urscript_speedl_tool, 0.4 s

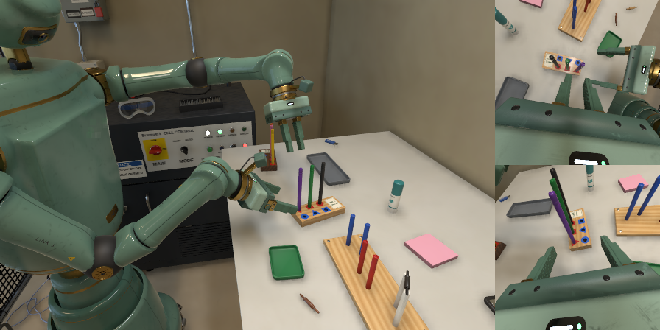R 68 426 567, 78 54 31, 37 0 -93, 82. L 107 319 647, 17 87 -45, -93 -1 -37, 22. Camera 513, -3 49 87, 100 5 0

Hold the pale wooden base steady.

speedl(in_tool([-0.015, 0.000, 0.009, 0.00, 0.00, 0.00]), a=5) # right
rq_move(65) # right
speedl(in_tool([-0.009, 0.001, 0.015, 0.01, 0.01, 0.00]), a=5) # left
rq_move(204) # left
